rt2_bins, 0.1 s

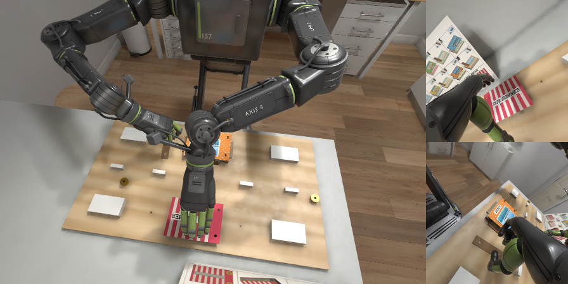R 411 -141 51, 0 0 -100, -11 99 0, 21, tips 17 22 107, 17 72 108, 6 43 74, -10 41 66, -22 40 59. L 621 -6 85, -3 -1 -100, -100 -4 3, 96, tips 15 24 116, 21 -118 116, 4 -119 118, -13 -119 114, -28 -113 96. Base. Camera 777 59 636, -54 -6 -84, -14 99 2

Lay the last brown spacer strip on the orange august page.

0 128 128 126 128 128 128 200 128 128 128 128 128 128 128 128 128 128 128 128 128 128 128 133 128 123 128 128 128 0 128 128 128 128 128 128 128 128 128 128 128 128 128 128 128 128 128 128
